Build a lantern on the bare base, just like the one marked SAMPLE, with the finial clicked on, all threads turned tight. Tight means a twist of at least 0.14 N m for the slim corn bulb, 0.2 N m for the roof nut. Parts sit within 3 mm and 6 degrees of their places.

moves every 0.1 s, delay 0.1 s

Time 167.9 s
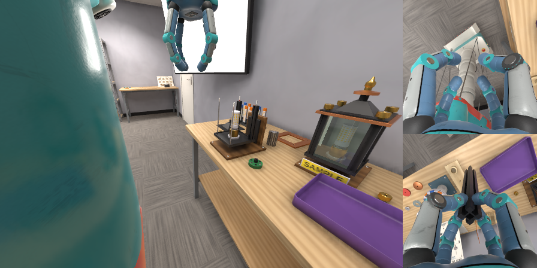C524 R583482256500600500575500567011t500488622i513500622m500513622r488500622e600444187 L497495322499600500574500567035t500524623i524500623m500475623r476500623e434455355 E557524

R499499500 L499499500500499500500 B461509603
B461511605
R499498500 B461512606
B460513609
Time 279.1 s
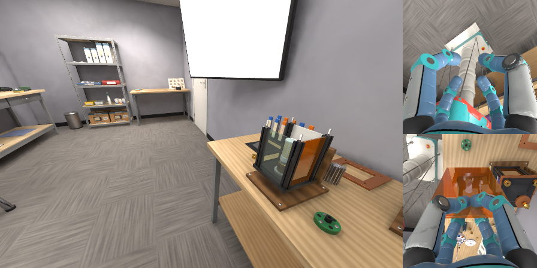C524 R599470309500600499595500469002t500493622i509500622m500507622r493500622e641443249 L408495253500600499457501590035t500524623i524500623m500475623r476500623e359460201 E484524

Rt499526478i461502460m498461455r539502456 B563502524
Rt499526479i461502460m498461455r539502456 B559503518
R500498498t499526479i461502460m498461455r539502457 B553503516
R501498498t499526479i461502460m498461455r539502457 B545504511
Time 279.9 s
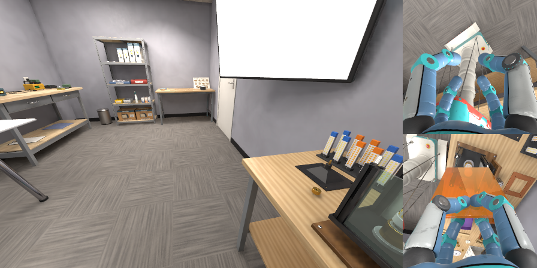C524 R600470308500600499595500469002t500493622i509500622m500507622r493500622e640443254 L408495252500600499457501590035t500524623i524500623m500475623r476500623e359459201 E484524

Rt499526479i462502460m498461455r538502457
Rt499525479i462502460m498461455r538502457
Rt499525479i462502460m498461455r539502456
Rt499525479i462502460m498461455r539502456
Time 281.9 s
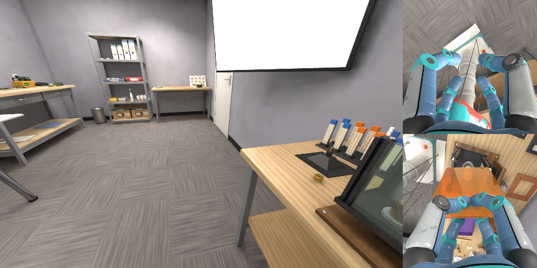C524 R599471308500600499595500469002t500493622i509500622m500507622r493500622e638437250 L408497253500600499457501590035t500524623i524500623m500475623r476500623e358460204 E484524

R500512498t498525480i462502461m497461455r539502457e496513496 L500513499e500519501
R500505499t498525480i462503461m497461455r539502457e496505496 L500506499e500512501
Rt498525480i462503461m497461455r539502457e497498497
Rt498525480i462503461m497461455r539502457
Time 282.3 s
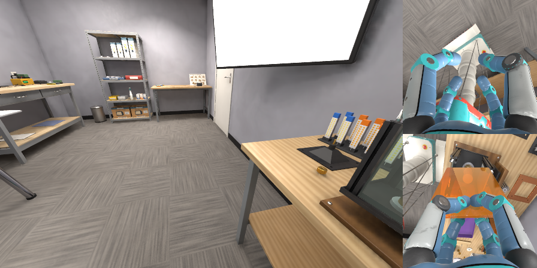C524 R599469308500600500595500469002t500493622i509500622m500507622r493500622e636435249 L408494252500600499457500590035t500524623i524500623m500475623r476500623e358461204 E484524

R500499499t498525480i462503461m497461454r539502456
Rt498525480i462503461m497461454r539502456
Rt498525480i462503461m497461454r538502457
Rt498525480i462503461m497461454r538502457 E487500
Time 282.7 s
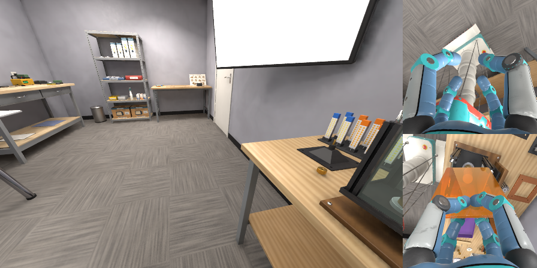C524 R599469308500600500595500469002t500493622i509500622m500507622r493500622e636435249 L408495252500600499457501590035t500524623i524500623m500475623r476500623e358461204 E484524

Rt498525480i462503461m497461454r539502456 E459500
Rt498525480i462503461m497461454r539502456 E425500
Rt498525480i462503461m497461454r539502456 E397500
Rt498525480i462503461m497461454r538502457 E384500
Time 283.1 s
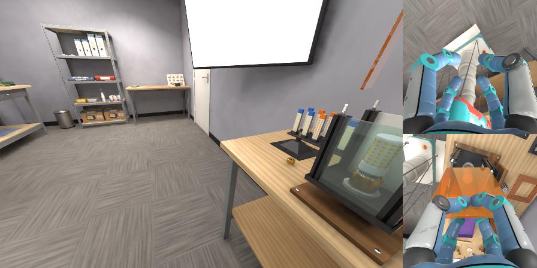C524 R575469331500600500600500495002t500493622i509500622m500507622r493500622e626435284 L405495228500600499435501576035t500524623i524500623m500475623r476500623e369461168 E469524

Rt498525480i462503461m497460454r538502457 E388500
Rt498524480i462503461m497460454r539502456 E410500
Rt498524480i462503461m497460454r539502456 E445500
Rt498524481i462503461m497460454r539502456
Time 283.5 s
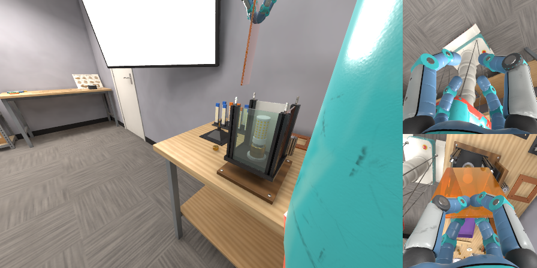C524 R526469353500600500593500536002t500492622i509500622m500507622r493500622e592435330 L413495189500600499410501543035t500524623i524500623m500475623r476500623e405461119 E445524

Rt498524481i462503461m497461454r539502456
Rt498524481i462503461m497460454r539502456
Rt498524481i462503461m497460454r539502456
Rt498524481i462503461m497460454r539502456
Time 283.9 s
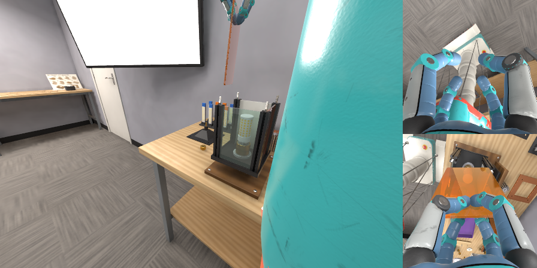C524 R522469354500600500592500539002t500492622i509500622m500507622r493500622e589435333 L414495186500600499408501540035t500524623i524500623m500475623r476500623e408461116 E443524

Rt498524481i462503461m497460454r539502456
R501499500500501499500t498524481i462503461m497460454r539502456
R502501503500508497500t498524481i462503462m497460454r539502456e497492496
R502504507500516496500t498524481i462503462m497460454r539502456e495482489
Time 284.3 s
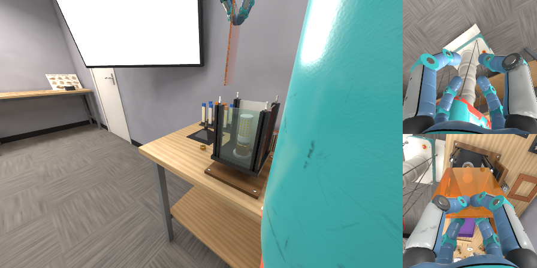C524 R522470355503600499595497531002t500492622i509500622m500507622r493500622e588434333 L414495186500600499408501540035t500524623i524500623m500475623r476500623e408461116 E443524

R502506507500518497500t498524481i462503462m497460454r539502456e495481487
R502506506501515498500t498524481i462503462m497460454r539502456e497488491
R502503504501509499500t498524481i462503461m497460454r539503456
Rt498524481i462503461m497460454r539503456
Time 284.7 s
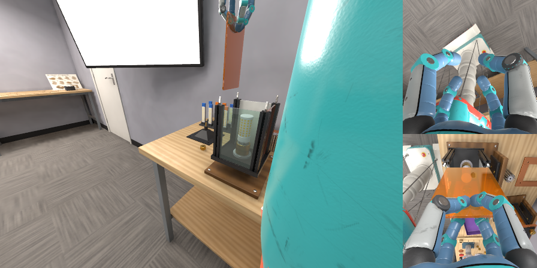C524 R523473357506600499599494513002t500492622i509500622m500507622r493500622e586428329 L414495186500600499408501540035t500524623i524500623m500475623r476500623e408461116 E443524

Rt498524481i462503462m497460454r539503456
Rt498524481i462503462m497460454r539503456
R501500499t498524481i462503462m497460454r539503456
R500507499t498524482i462503462m497460454r539503457
R499514498t498524482i462503462m497460454r539503457
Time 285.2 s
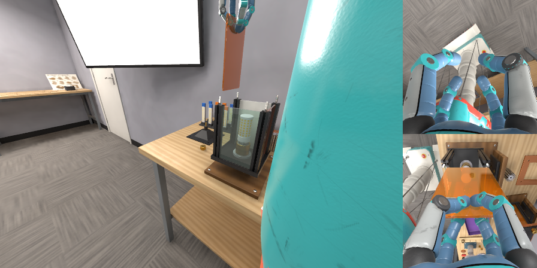C524 R523475357506600499599494513002t500492622i509500622m500507622r493500622e586428329 L414495186500600499408501540035t500524623i524500623m500475623r476500623e408461116 E443524

R498516497500499500500t498524482i462503462m497460454r539503456
R498515497t498524481i462503462m497460454r539503455
R499510498t498524481i462503462m497460454r539503455
R500506499t498524481i462503462m497460454r539503456
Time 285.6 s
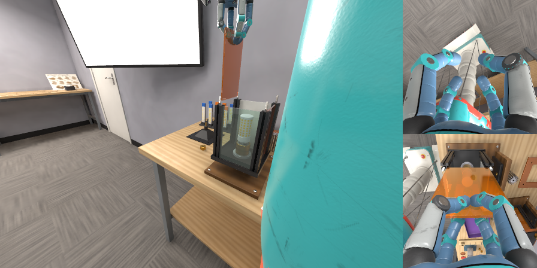C524 R522481356506600499599494514002t500492622i509500622m500507622r493500622e587429330 L414495186500600499408501540035t500524623i524500623m500475623r476500623e408461116 E443524

R501504500t498524481i462503462m497460454r539503456
R501504500t498524481i462503462m497460454r539503456
Rt498524482i462503462m497460454r539503456
Rt498524482i462503462m497460454r539503456
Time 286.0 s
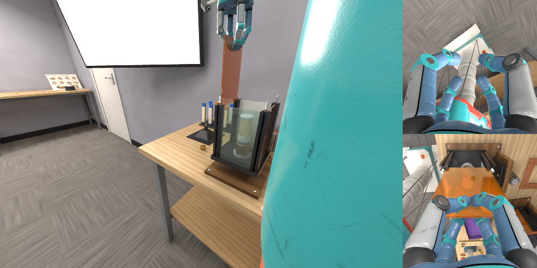C524 R522484356506600499599494514002t500492622i509500622m500507622r493500622e587429330 L414495186500600499408501540035t500524623i524500623m500475623r476500623e408461116 E443524

Rt498524482i462503462m497460454r539503456
Rt498524482i462503462m497460454r539503456
R500500500t498524482i462503462m497460454r539503456
R500511500t498524482i462503462m497460454r539503456
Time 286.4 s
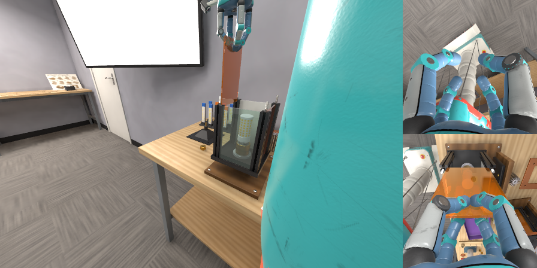C524 R522484356506600499599494514002t500492622i509500622m500507622r493500622e587429330 L414495186500600499408501540035t500524623i524500623m500475623r476500623e408461116 E443524

R500523499t498524482i462503462m497460454r539503456
R500533499t498524481i462503462m497460453r539503455
R500538500t498524482i462503462m497460454r539503456
R500540500t498524481i462503462m497460453r539503456
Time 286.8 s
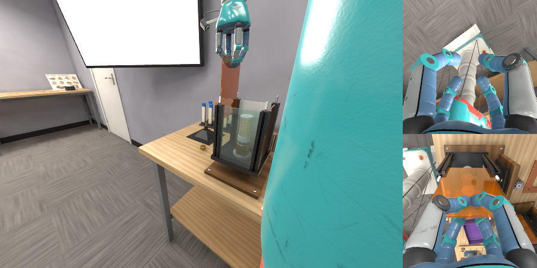C524 R522498356506600499599494514002t500492622i509500622m500507622r493500622e586432332 L414495186500600499408501540035t500524623i524500623m500475623r476500623e408461116 E443524

R500540500t498524482i462503462m497460454r538503457
R500539500t498524481i462503462m497460453r538503458
R500538500t498524481i462503462m497460453r538503458
R500531500t498524481i462503462m497460453r538503458
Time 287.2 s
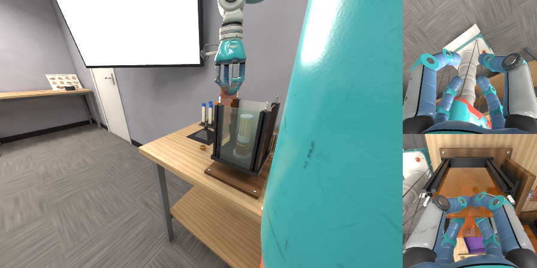C524 R522519356506600499599494514002t500492622i509500622m500507622r493500622e585438338 L414495186500600499408501540035t500524623i524500623m500475623r476500623e408461116 E443524

R500523500t498524481i462503462m497460453r538503458
R499515500t498524482i462503463m497460454r538503459
R500509500t498524482i462503462m497460453r538503458
R500504501t498524482i463503462m497460453r538503459
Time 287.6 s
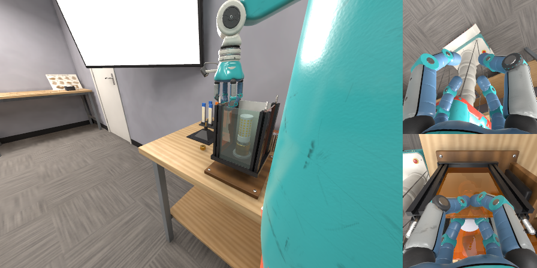C524 R522525356506600499599494514002t500492622i509500622m500507622r493500622e584442341 L414495186500600499408501540035t500524623i524500623m500475623r476500623e408461116 E443524

Rt498524482i462503462m497460453r538503459
Rt498524482i463503463m497460454r538503459
Rt498524482i463503463m497460454r538503459
Rt498518487i469502474m498466467r532502471
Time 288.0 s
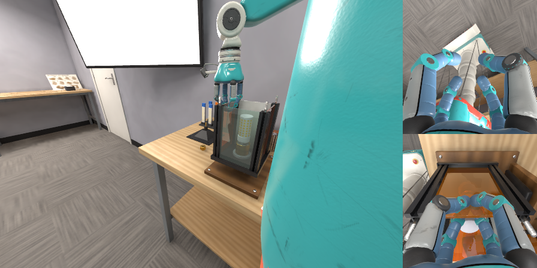C524 R522525356506600499599494514002t500492622i509500622m500507622r493500622e584442341 L414495186500600499408501540035t500524623i524500623m500475623r476500623e408461116 E443524

Rt499507496i488501493m498486491r513501492
Rt500499500i501500500m500501500r499500500
Rt500498500i502500500m500502500r498500500
Rt500497500i503500500m500503500r497500500
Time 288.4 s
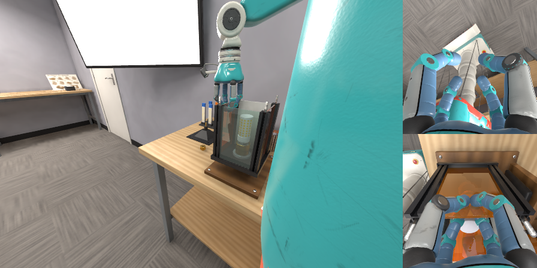C524 R522525356506600499599494514006t500490622i510500622m500509623r490500623e584442341 L414495186500600499408501540035t500524623i524500623m500475623r476500623e408461116 E443524

hold
R500501500i502500500
hold
Rt500496500i504500500m500505500r496500500
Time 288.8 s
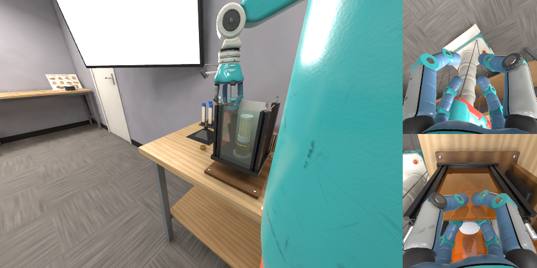C524 R522525356506600499599494514010t500488622i512500622m500512623r488500623e584442341 L414495186500600499408501540035t500524623i524500623m500475623r476500623e408461116 E443524

R500496500t500492501i507500501m500510500r490500500
R500492500i507500501m500511500r489500500
R501481500t500495501m500506501r494500501
R502469501500499500500t500496500i505500500m500504500r496500500
